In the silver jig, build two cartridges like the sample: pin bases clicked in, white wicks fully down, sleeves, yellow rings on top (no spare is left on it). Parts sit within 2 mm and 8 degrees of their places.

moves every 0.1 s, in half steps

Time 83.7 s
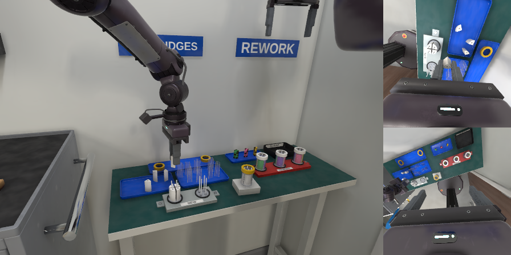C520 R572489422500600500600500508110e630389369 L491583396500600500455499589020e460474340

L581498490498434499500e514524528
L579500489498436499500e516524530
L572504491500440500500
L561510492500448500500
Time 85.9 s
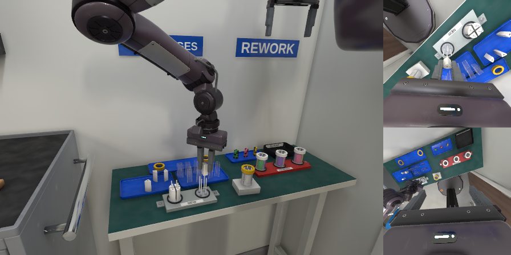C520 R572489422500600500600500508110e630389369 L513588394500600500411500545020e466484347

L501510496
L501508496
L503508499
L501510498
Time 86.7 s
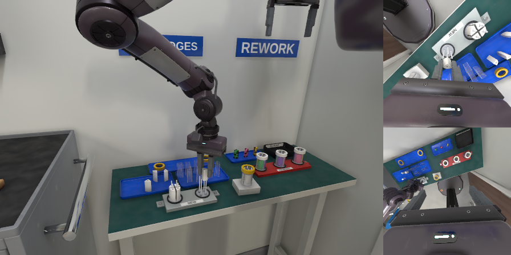C520 R572489421500600500600500508110e630389369 L513592393500600500411500545020e467486347

L503510499
L501510498
L501508498
L501508498
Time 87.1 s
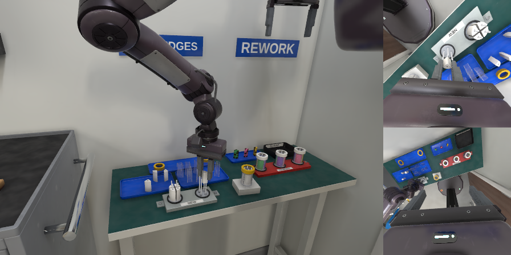C520 R572489421500600500600500508110e630389369 L513595393500600500411500546020e467487348

L501510498
L503510499
L503508499
L503508499
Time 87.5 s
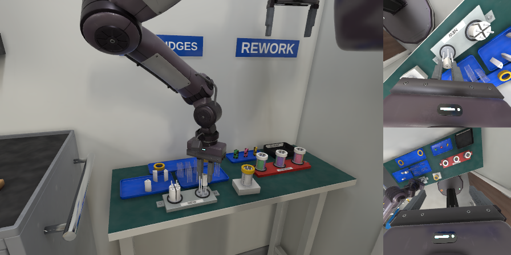C520 R572489422500600500600500508110e630389369 L513597393500600500411500545020e468488348

L501508498
L501510498
L501510498
L501510498
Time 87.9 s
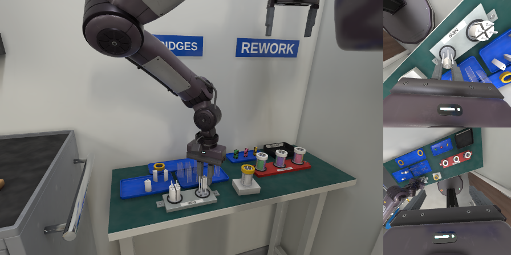C520 R572489421500600500600500508110e630389369 L513600393500600500411500545020e469489348

L501508498
L501508498
L501510498
L501510498
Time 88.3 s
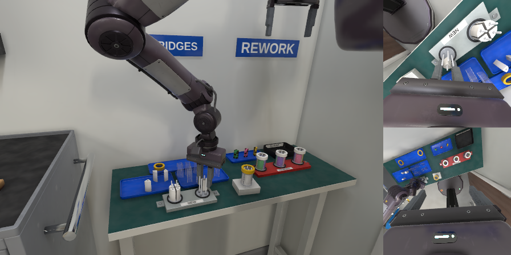C520 R572489421500600500600500508110e630389369 L513602393500600500411500545020e469490348

L501508498
hold
hold
L501500498500500500508
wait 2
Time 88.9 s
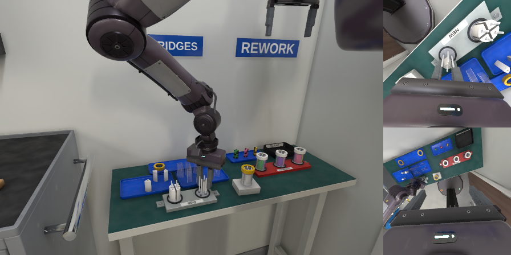C520 R572489421500600500600500508110e630389369 L513603393500600500411500545020e470491348

hold
hold
hold
hold
hold
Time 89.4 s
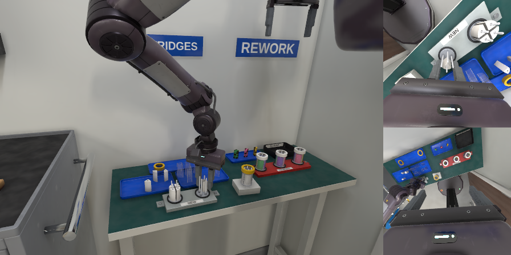C520 R572489421500600500600500508110e630389369 L513603393500600500411500545028e470491348

L504478501
L505454504
L502430507
L490420512
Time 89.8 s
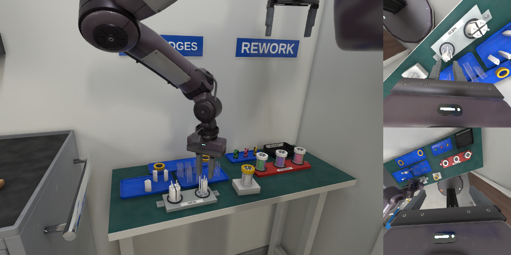C520 R572489422500600500600500508110e630389369 L513591395500600500411500545028e467487348

L457444518500502500500
L423478524500504500500
L408494528500506500500
L404498526500506500500e490478497
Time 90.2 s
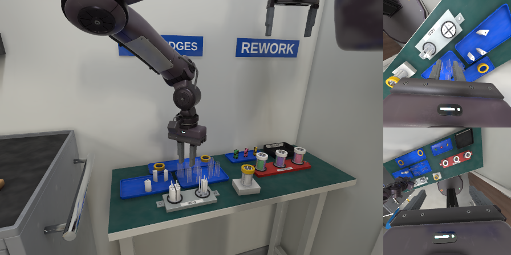C520 R572489421500600500600500508110e630389369 L495586400500600500413500548028e464481345

L406500527500506500500e493480502
L408500528
L415510524501504503500
L429524520501506503500
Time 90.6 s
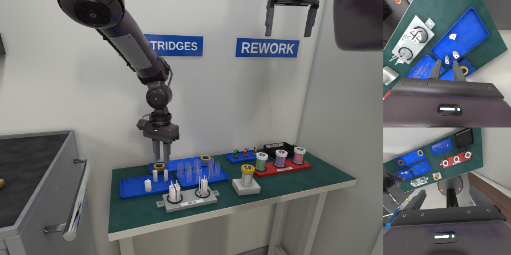C520 R572489421500600500600500508110e630389369 L475589406500600500414500552028e463478345

L453538510
L475542505
L494534500
L503520499
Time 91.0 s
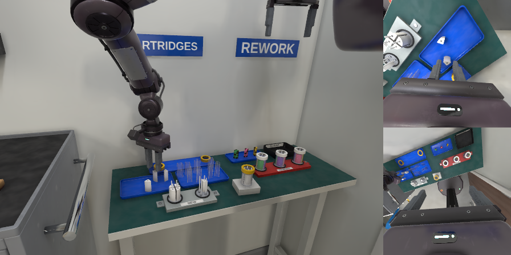C520 R572489422500600500600500508110e630389369 L470597408500600500415500553028e465482348

L503508499
hold
hold
hold
hold
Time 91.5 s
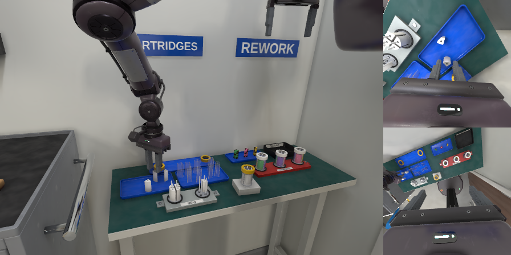C520 R572489421500600500600500508110e630389369 L470598408500600500415500553028e466483348

L501516496
L501534496
L503534497
L503524497
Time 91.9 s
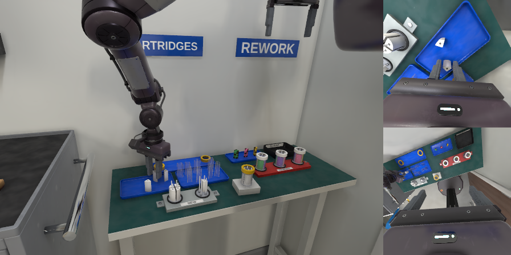C520 R572489422500600500600500508110e630389369 L470604408500600500415500553028e468486350

L501510496
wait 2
L503498499500500500497
L503498499500500500496
hold
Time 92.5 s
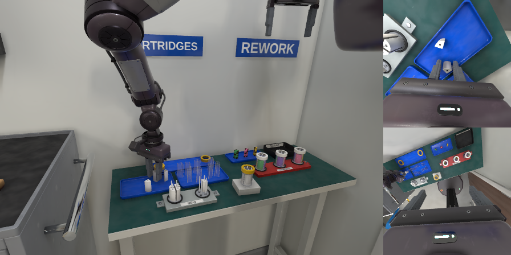C520 R572489421500600500600500508110e630389369 L470605407500600500415500553028e468487350

hold
hold
L501498498500500500497
hold
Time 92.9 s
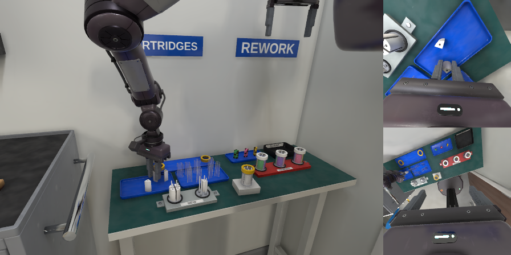C520 R572489422500600500600500508110e630389369 L470605407500600500415500553021e468487350

L503496499500500500497
hold
hold
hold
hold
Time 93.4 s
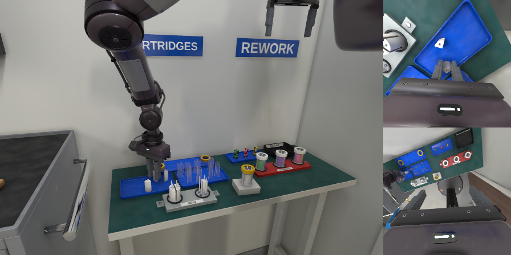C520 R572489422500600500600500508110e630389369 L470605408500600500415500553020e468487351

L503480499
L503458497
L503434497
L506416494
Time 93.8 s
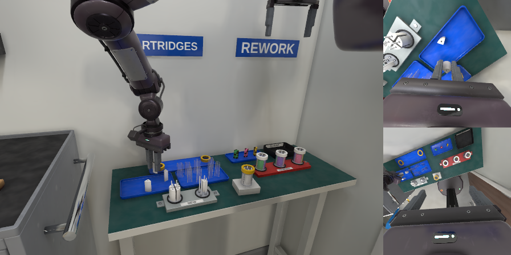C520 R572489422500600500600500508110e630389369 L470594408500600500415500553020e465482348

L528418484500498500500
L551434472
L569462459500496500500
L582486452500494500500
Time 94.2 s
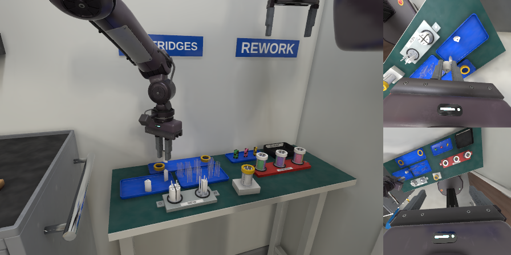C520 R572489421500600500600500508110e630389369 L482583401500600500414499550020e461475341

L586496452500494500500
L588500452498494499500e501504503
L583500455
L578500457500496500500
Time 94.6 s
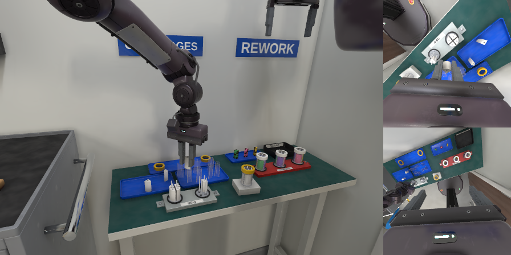C520 R572489422500600500600500508110e630389369 L500583391500600500412500547020e461476340

L564506463500496500500
L547512471
L528516484501498498500
L513518493
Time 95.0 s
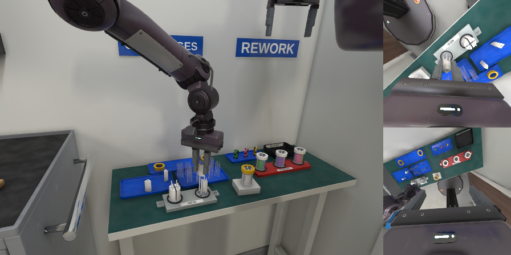C520 R572489421500600500600500508110e630389369 L509586386500600500411500545020e462479341

L503512497
hold
hold
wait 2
L501498498499500502500
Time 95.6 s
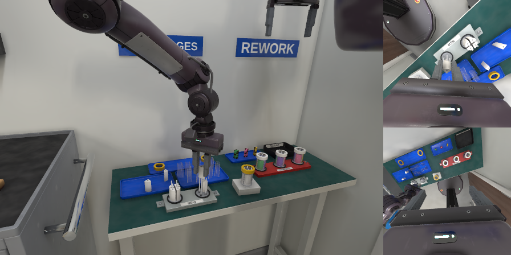C520 R572489421500600500600500508110e630389369 L509587386500600500411500545020e462480341

hold
hold
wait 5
L503502499
L504504499
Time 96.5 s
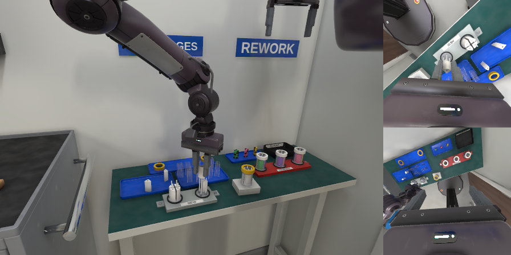C520 R572489421500600500600500508110e630389369 L509587386500600500411500545020e462480341

L503508499
L501508498
L501508498
L503510499
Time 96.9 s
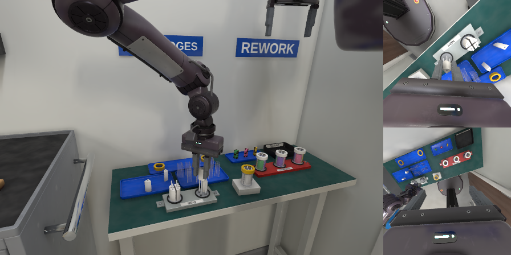C520 R572489421500600500600500508110e630389369 L509589386500600500411500545020e463481342

L503510499
L503508499
L503508499
L503510499
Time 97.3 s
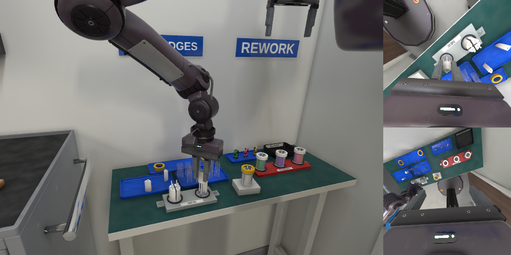C520 R572489422500600500600500508110e630389369 L509592386500600500411500545020e464482342

L503510499
L503508499
L503508499
L503508499
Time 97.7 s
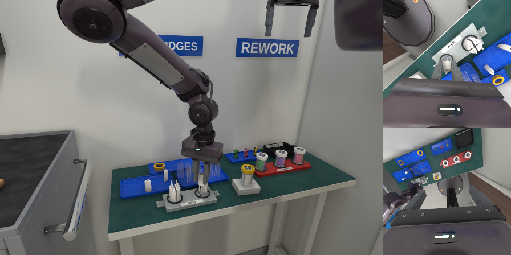C520 R572489421500600500600500508110e630389369 L509594386500600500411500545020e464484342

L503510499
L503510499
L503508499
L503508499
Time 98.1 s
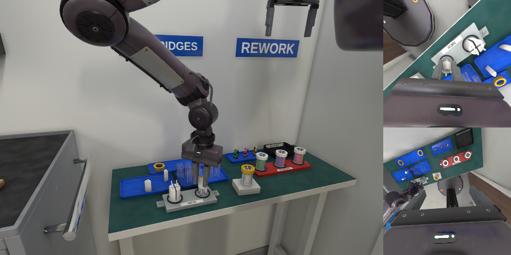C520 R572489421500600500600500508110e630389369 L509596386500600500411500545020e465485342

L503510499
L503510499
L503508499
L503508499
